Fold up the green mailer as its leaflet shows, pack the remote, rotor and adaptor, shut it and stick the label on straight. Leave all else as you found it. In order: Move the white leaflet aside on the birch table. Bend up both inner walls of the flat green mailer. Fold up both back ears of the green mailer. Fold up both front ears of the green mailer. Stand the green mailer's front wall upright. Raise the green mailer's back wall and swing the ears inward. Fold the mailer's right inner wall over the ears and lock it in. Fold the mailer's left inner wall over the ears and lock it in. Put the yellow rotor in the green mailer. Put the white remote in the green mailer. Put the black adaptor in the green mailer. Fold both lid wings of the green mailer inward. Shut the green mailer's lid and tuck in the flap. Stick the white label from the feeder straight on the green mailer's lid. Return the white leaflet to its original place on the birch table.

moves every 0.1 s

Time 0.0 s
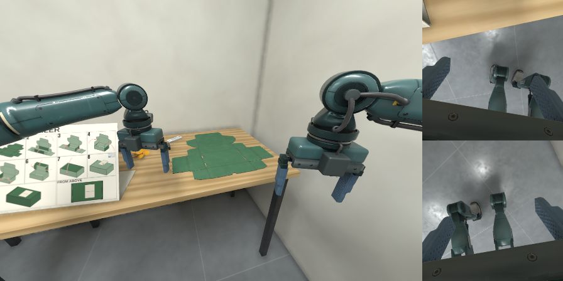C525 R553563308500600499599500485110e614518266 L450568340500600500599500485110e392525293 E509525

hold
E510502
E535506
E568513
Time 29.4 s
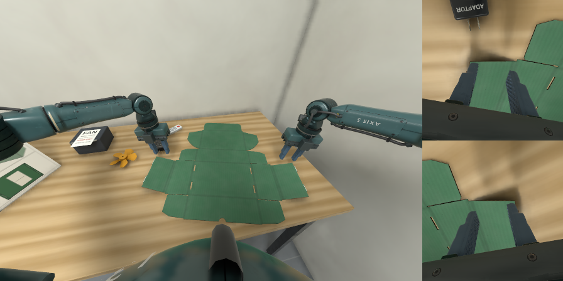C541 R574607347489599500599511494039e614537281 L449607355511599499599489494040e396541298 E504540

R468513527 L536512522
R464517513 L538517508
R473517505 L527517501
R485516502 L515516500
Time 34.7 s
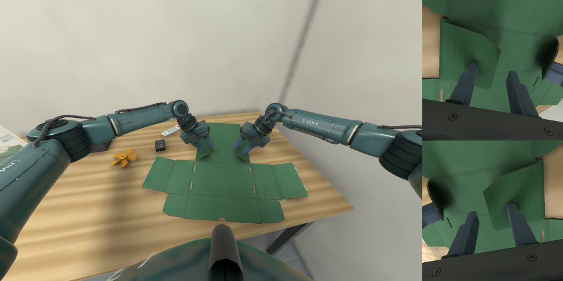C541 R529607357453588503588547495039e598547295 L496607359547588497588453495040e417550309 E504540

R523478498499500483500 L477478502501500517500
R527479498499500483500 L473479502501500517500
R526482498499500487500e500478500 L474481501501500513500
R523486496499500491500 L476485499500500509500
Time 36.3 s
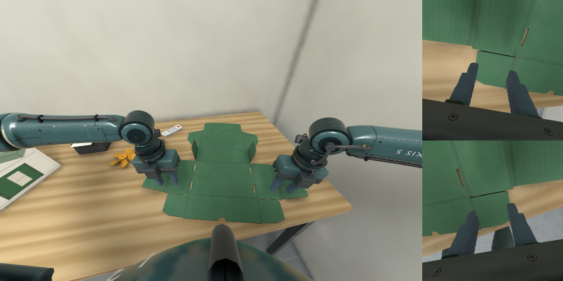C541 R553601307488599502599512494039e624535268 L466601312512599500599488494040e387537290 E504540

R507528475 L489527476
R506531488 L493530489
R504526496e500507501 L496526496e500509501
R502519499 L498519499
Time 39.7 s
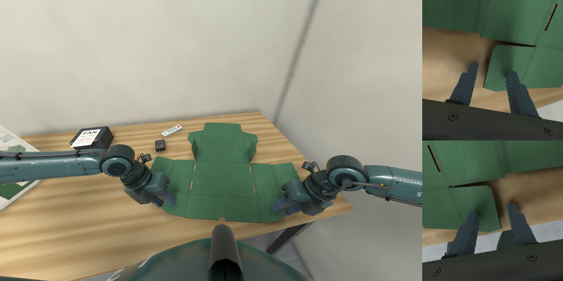C541 R554616298466594502594534494039e631543254 L464616303534594498594466494040e377546277 E504540

R488496502e496494513 L512497500
R487491502500500499500e495496513 L513491500500500501500
R489486501e497496510 L511485500
R485483501500500498500 L515483499501500501500
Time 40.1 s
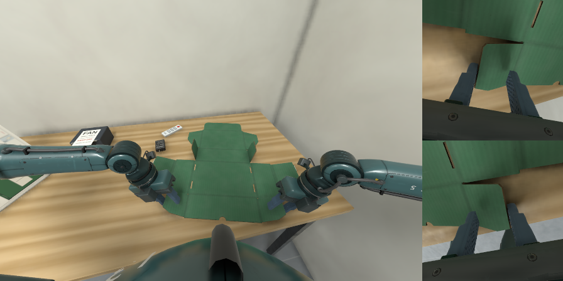C541 R550613298467594502594533494040e629541259 L468612303533594498594467495040e380545282 E504540

R484484501500500497500 L516484499500500503500
R479485501500500496500 L520485499500500504500
R475487501500500497500 L525486499500500504500
R472490502 L528489498500500501500
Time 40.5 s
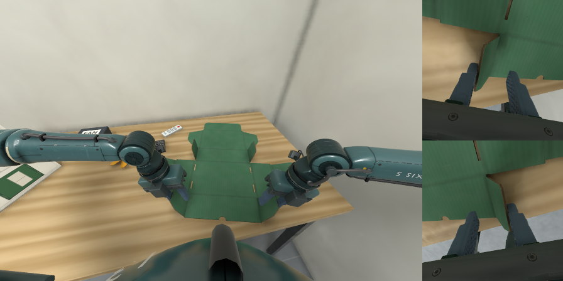C541 R541606299473596502596527494040e624538269 L477606303527596498596473494040e389542292 E504540

R471494502500500503500 L529494498500500497500
R471500502500500509500e493503512 L528500498500500491500
R473506502501500515500e500509502 L527506498499500486500e503510502
R478512502501500517500 L523513499499500484500
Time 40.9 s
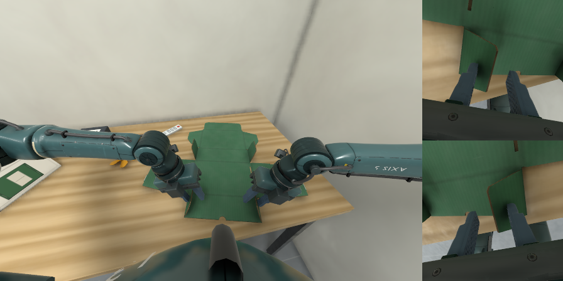C541 R529606300462592502592538495040e620539275 L489605302538592497592462495040e394544296 E504540

R483516502501500516500 L519517499499500484500
R488517501501500513500 L513517499499500486500
R493513501501500509500 L507512500500500490500
R499501500501500501500 L500500500500500499500
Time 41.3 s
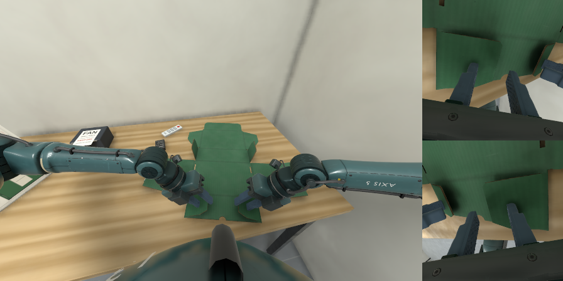C541 R524612300445584503584555495039e621547272 L495611302555584496584445495040e391552293 E504540

R504488499500500493500 L495488500500500507500
R510481499499500487500 L490481501501500513500
R516479499498500484500 L485479501501500516500
R522478498499500483500 L478479501501500517500
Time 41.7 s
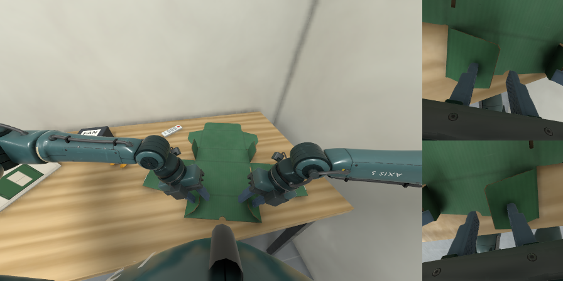C541 R526606300456590503590544495039e620540275 L492606302544590497590456495040e394545296 E504540

R526479498499500484500 L473479501501500517500
R527482498499500487500 L473481501501500514500
R523486498500500489500e503485494 L478485503500499509540
R515496493504501487500e496486503 L490491508497492504540e498490498
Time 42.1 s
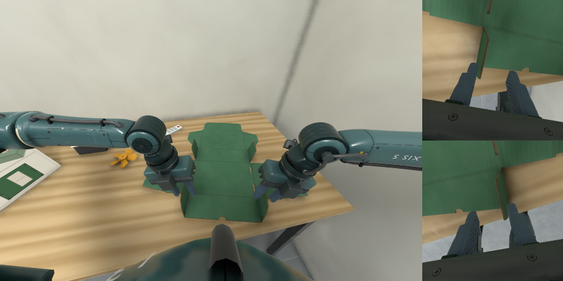C541 R538597299478598502597522494039e620533273 L480597303522597499597478495043e393537296 E504540

R508506489509501485500 L502496514495483500540
R503519491508501487500 L510498520492476499540
R501529495505501490500 L513498524491471498539
R500532497503500494500 L514498526491470498500
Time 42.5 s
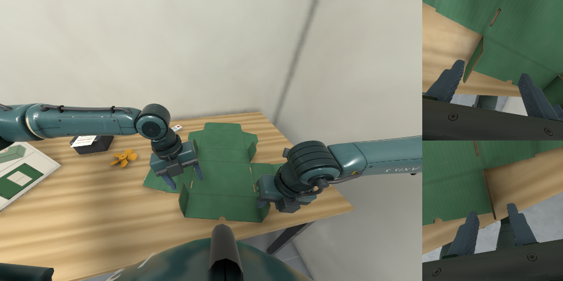C541 R541604295498599513600503494039e615532281 L483595311524597496593478530079e396536298 E504540

R499527498502500497460 L514498526491469498500
R498516499 L515500526491469497500
R498505500500500499500 L517504527491469497500e514501509
L521511527490470498500
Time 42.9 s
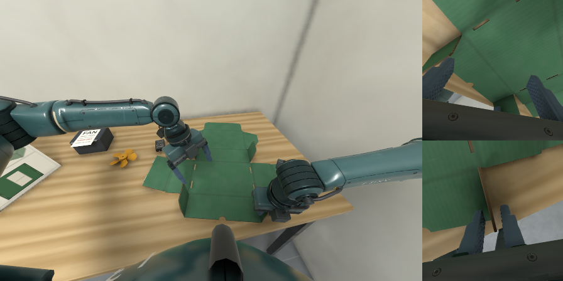C541 R540612295501599514600500494018e612536284 L489596323530595494568483572100e402537302 E504540

L525517529491469498500
L527522529491469498500
L526523529491470498500
L523523526493474498500
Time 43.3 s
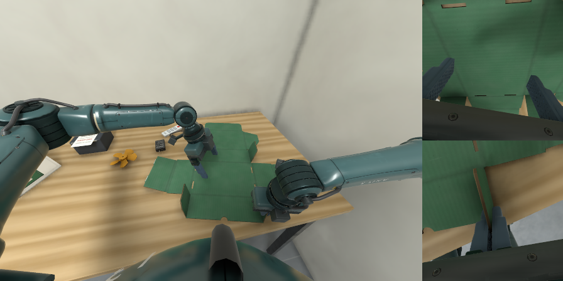C541 R540612295501599514600500495002e611536284 L500604335535594495528495596100e413542308 E504540

L519522520495479498500
L512520512497487499500
L505518506498494500500e508507502
L502517503e505506501
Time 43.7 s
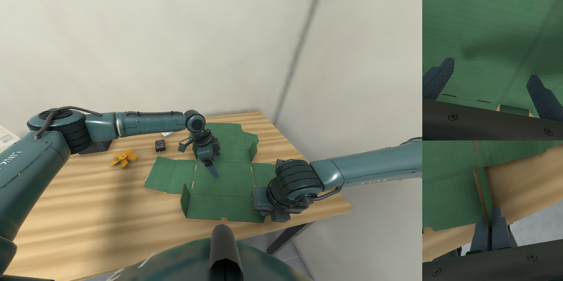C541 R540612295501599514600500495002e612536284 L506613341537593497507501600100e420547310 E504540

L500517501e502507500
L500517500501500499500e500509499
L500515500e500508499
L499513499
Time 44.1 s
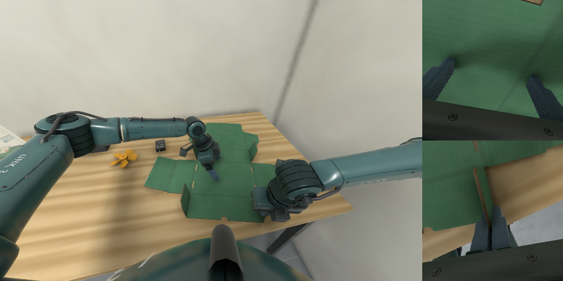C541 R540612295501599514600500495002e612536285 L506618342538592498506499600100e420550310 E504540

R500500501
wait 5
R500500502
hold
hold
R503494508490501501500
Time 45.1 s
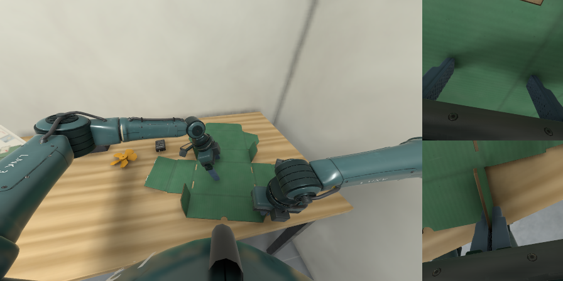C541 R540612295501599514600500495002e612536285 L506618342539592498506500600100e420550310 E504540

R506487514481501501500
R506485520476501501500 L499513499
R503484524474501501500 L498513498499501502500
R501486527473502502500
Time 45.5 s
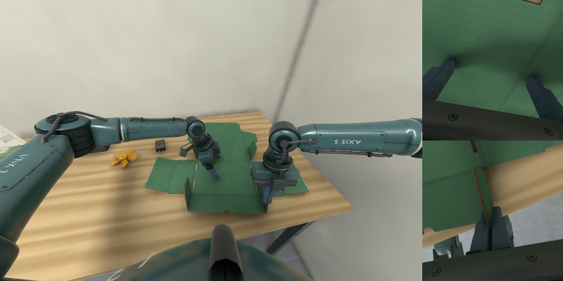C541 R542606302500596471600499496002e609535287 L506618343539592499504499600100e420550310 E504540

R500489529475503502500
R499494528478502502500
R499498524483502501528
R498501514496503500500e491501506
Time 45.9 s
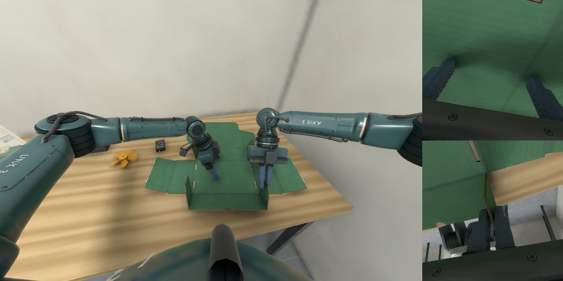C541 R542604311497582442600500495012e599540295 L506618343539592499504500600099e421550310 E504540

R499502500506502500500e507492495
R500500493510501500500 L499513495
R500498493509502499500
R499489493505511497500
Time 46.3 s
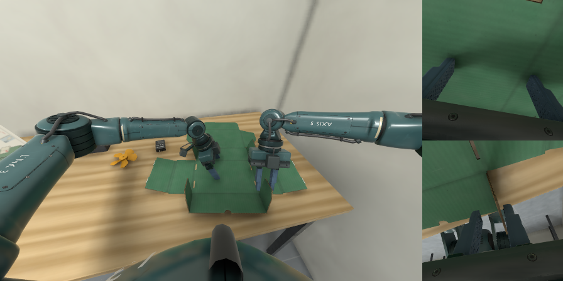C541 R542603309496588453600499491030e602537293 L506618343539592499504499600099e421550310 E504540

R497479492502522497500
R491478489504530496500
R484485486507535494500
R478495485510537493500e509483488
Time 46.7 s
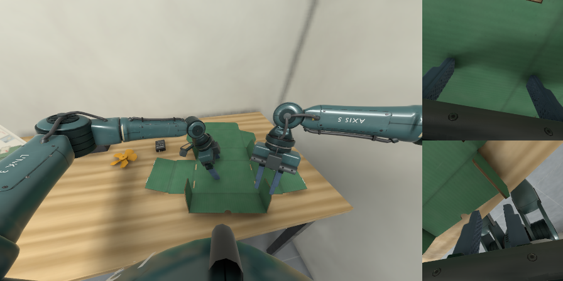C541 R537595303484593466585495447030e609531286 L506618343538592499504499600099e421550310 E504540

R474503485512537493500e501481494
R473507486513535493500
R474509487513535492500
R478515490513535493500
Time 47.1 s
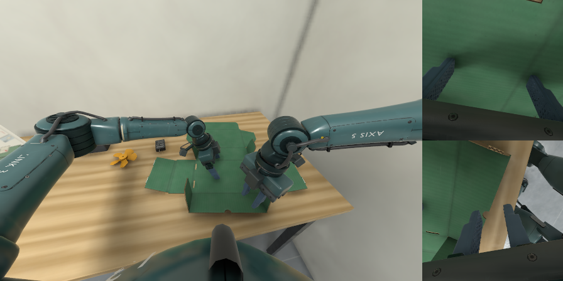C541 R526598297485599495546503411030e606522287 L506618343538592499504499600099e421549310 E504540

R481521493513534493500
R483525495512533493500
R484527496512533493500
R489528497510526495500
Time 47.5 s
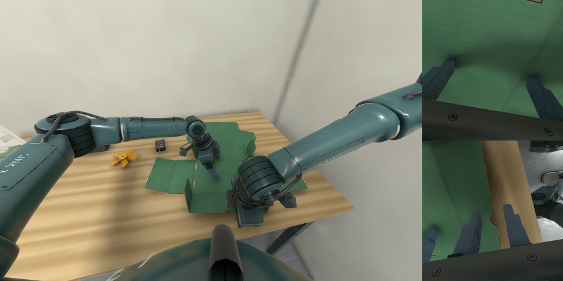C541 R519609294499598518502518402030e587520298 L506618343538592499504499600099e421549310 E504540

R494527499505514498500
R498520500502505500500
R500509500
hold
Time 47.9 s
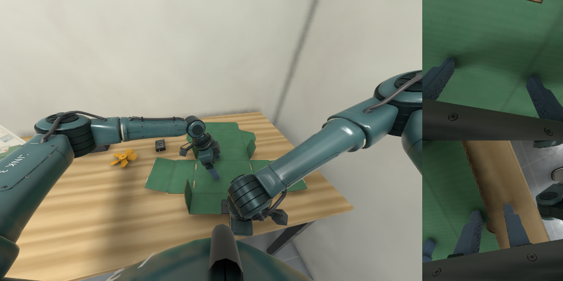C541 R518616293501598521495521402030e580526302 L506618343538592499504499600099e421549310 E504540

hold
R500500503
R501497510499501500500
R501492517
